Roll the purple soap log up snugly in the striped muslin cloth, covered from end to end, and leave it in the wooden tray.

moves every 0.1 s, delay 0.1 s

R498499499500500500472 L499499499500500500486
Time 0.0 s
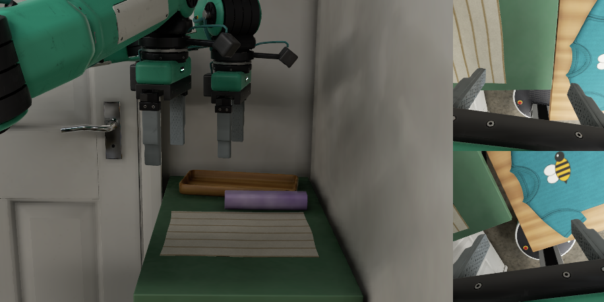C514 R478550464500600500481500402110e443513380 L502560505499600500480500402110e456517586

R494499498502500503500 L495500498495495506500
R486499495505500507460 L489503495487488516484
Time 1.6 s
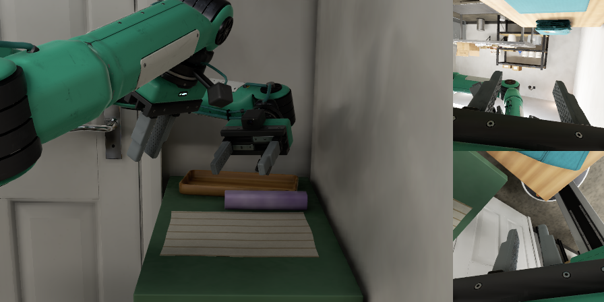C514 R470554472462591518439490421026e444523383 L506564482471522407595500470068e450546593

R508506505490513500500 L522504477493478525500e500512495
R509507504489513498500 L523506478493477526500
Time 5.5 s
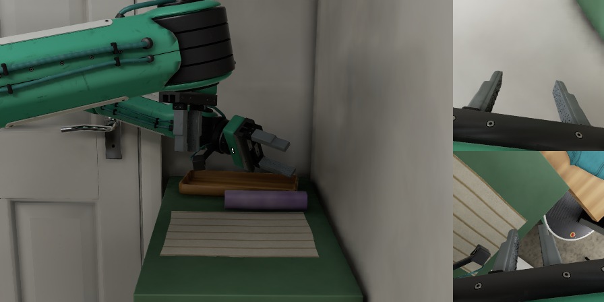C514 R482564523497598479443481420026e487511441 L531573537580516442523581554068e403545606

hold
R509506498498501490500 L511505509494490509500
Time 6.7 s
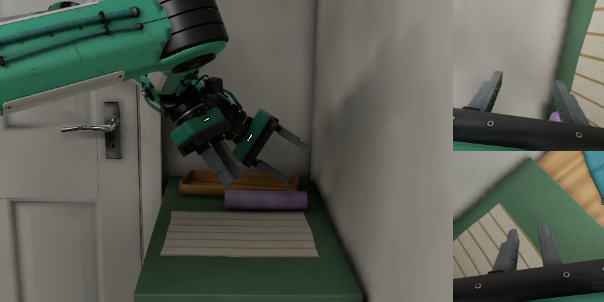C514 R506578519561576477454511412026e484505443 L539583564582556492443582497068e415510599

R520508492498488492500 L494504517491482512500e505499496
R519508491498486495500 L494504517490481513500e507500495
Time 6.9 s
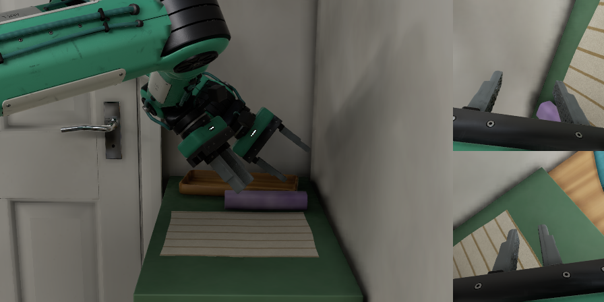C514 R511580517569570482463512408026e485505441 L538584568577563498437576483068e415510599

R520508488498485497500 L493504517490479514500e509496492
R521508486498484500500 L492504518490476515500
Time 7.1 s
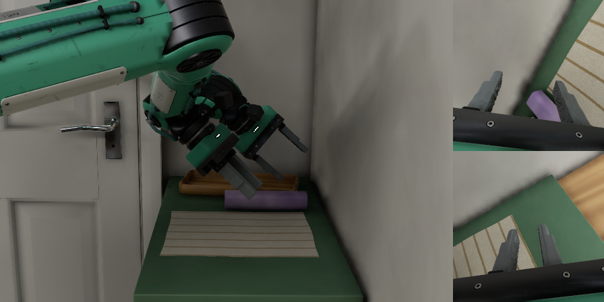C514 R516582516573568488474512404026e487504436 L537586573570571504434567467068e416508597

R521507484497483504500 L490505519489474516500
R519507482497484507500 L488505519488473516500
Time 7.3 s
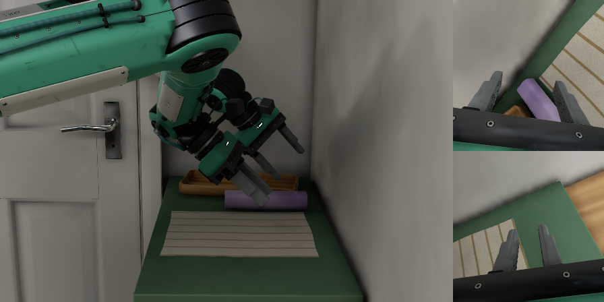C514 R521584513573568496486509401026e489504429 L535587577560579510434556450068e418508596

R516507481497485510500 L487505519488472517500
R514505480497488514500 L487504519488472517500
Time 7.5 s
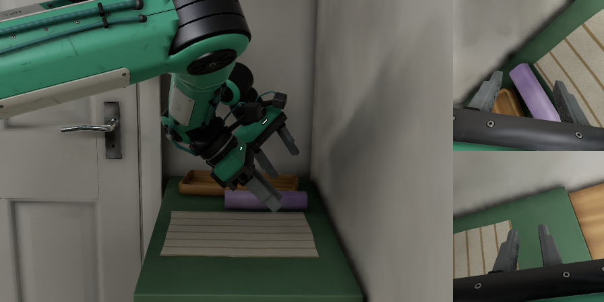C514 R525585509569573503497506400026e491504421 L533588581547587514440543432068e421509594

R512503480497492516500 L486504518488472517500e519508485
R511503481497497518500 L486503518488472516500e518510485
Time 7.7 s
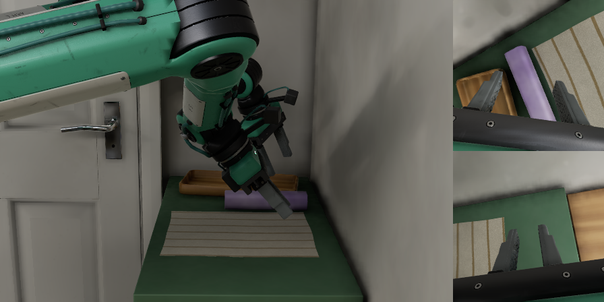C514 R528586505560580506505504400026e493504414 L530589586532594514452528417068e424510591

R511502483497501519500 L486502517489472515500e519515485
R510502484498505521500 L486502517489471515500e518517483
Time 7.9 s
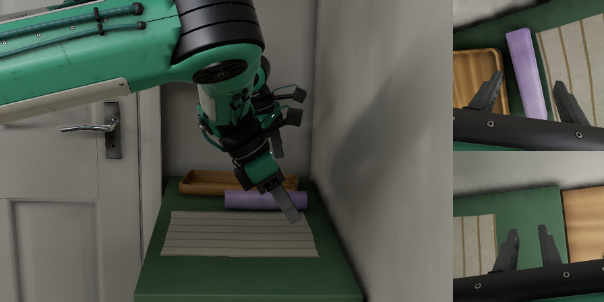C514 R531587500545589504505502400026e494505411 L526590591514599509473513405068e427512589

R506502486498507521500 L487502514489473513500e519518483
R503501491499505513500 L491500507493484508500
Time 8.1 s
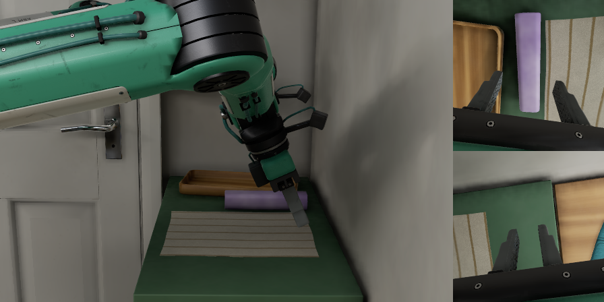C514 R533588498533594502501501400026e494508409 L524591594505600504489504401068e430516586

hold
R498498499 L498498499500499500500
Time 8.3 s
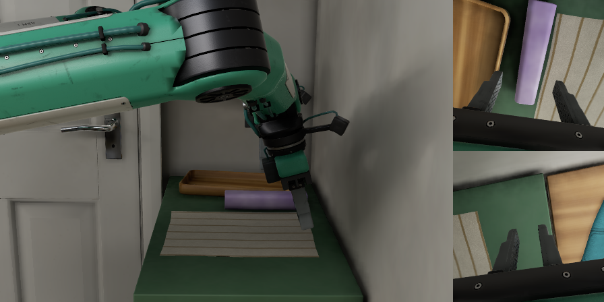C514 R534588496526597500498501400026e494509409 L523591595500600500498500400068e431516585

L498498499
hold
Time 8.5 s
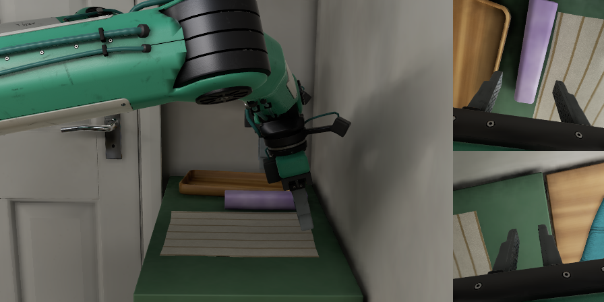C514 R533588496526597500498500400026e494509409 L523591595500600500498500400068e431516585

hold
hold
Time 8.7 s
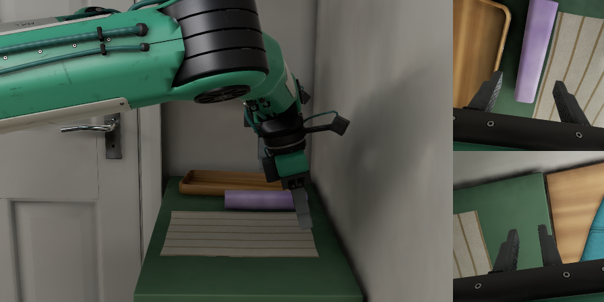C514 R533588496526597500498500400026e494509409 L523591595500600500498500400068e431516585

L499499500
R499499500
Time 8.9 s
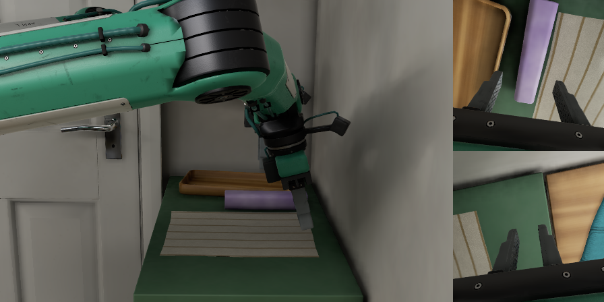C514 R533588497526597500498500400026e494509409 L523591595500600500498500400068e431517585

L498499500
hold
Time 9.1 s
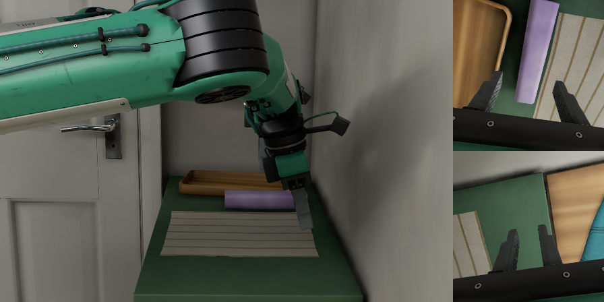C514 R533588497526597500498500400026e494509410 L523591595500600500498500400068e431517585

hold
hold
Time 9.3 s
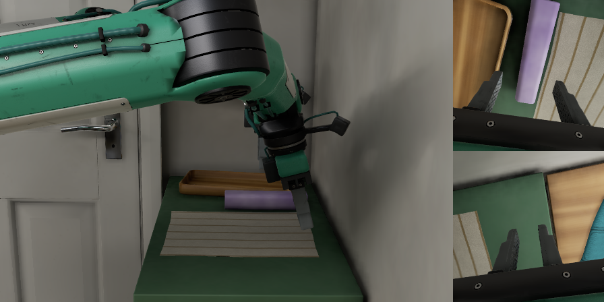C514 R533588497526597500498500400026e494509410 L523591595500600500498500400068e431517586

L503519498
L506538497500501500500
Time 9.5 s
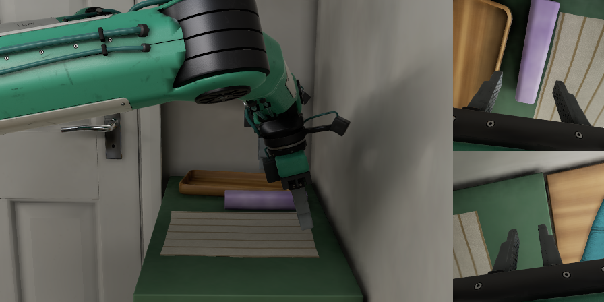C514 R533588497526597500498500400026e494509410 L524594595500600500498500400068e432519585

L505541497
L502531498
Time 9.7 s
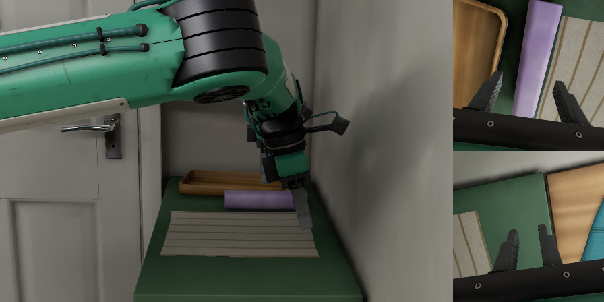C514 R534588497526597500498500400026e494509410 L525604595499600499497499400068e435526582

L499526499e510519488
L498523499
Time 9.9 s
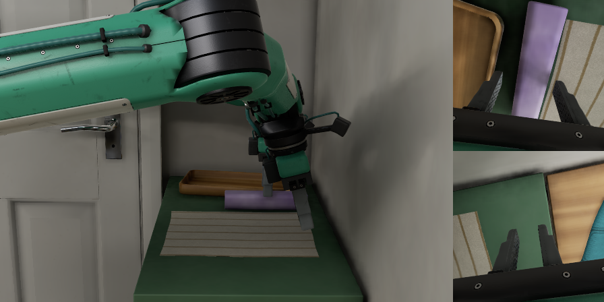C514 R533588497526597500498500400026e494509410 L525611595499600499497499400068e436529581

L499513499
hold
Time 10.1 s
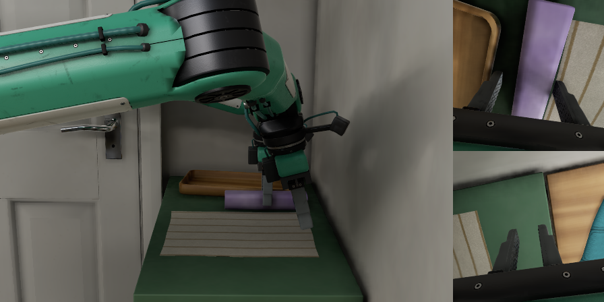C514 R533588497526597500498500400026e494509410 L525614595500600500497500400068e436531580

hold
L498498499501500500460
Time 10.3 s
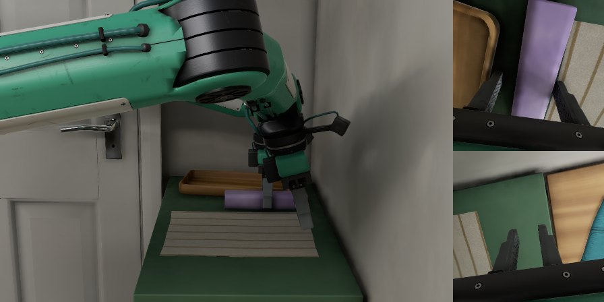C514 R533588497526597500498500400026e494509410 L525614595500600500497500400068e436531580

L498498499501500500460
L498499498500500500460
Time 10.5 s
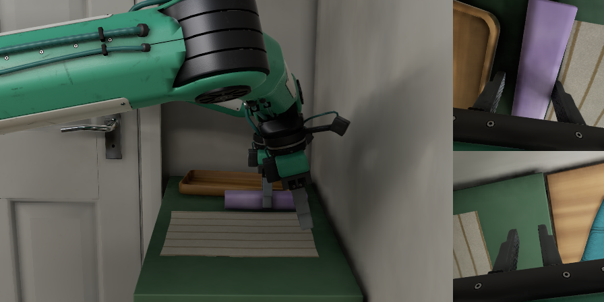C514 R533588497526597500498500400026e494509410 L525614595500600500497500400044e436531579

L498499499500500500460
L498499499500500500490
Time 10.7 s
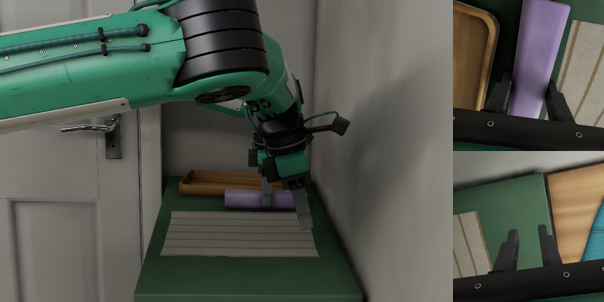C514 R533588497526597500498500400026e494509410 L525614595500600500497500400043e436531580

L498499499500500500490
L498499499500500500490
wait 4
L498487499
L498476498500501500500
